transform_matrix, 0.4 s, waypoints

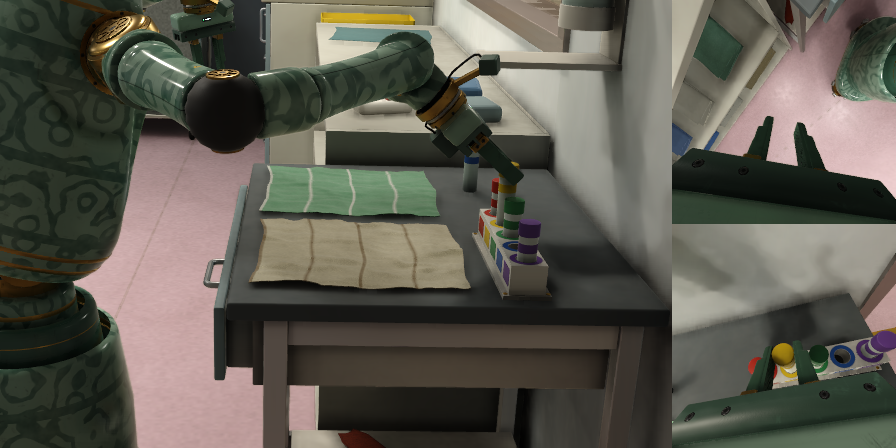R 561 -559 902, 66 -33 -67, -45 -89 0, 26. L 422 198 921, 17 0 -99, -99 0 -17, 30. Base. Camera -284 -1596 1258, 46 83 -32, 88 -48 3
right matrix: 0.597 -0.451 0.664 0.561 -0.306 -0.892 -0.332 -0.559 0.742 -0.004 -0.670 0.902; gripper: 0.026
left matrix: 0.000 -0.985 0.170 0.422 -1.000 0.001 0.004 0.198 -0.004 -0.170 -0.985 0.921; gripper: 0.030
base: 0.000 0.000 0.000

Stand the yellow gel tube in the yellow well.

right matrix: 0.597 -0.451 0.664 0.561 -0.305 -0.892 -0.332 -0.559 0.742 -0.004 -0.670 0.891; gripper: 0.023
left matrix: 0.000 -0.985 0.170 0.422 -1.000 0.000 0.004 0.198 -0.004 -0.170 -0.985 0.921
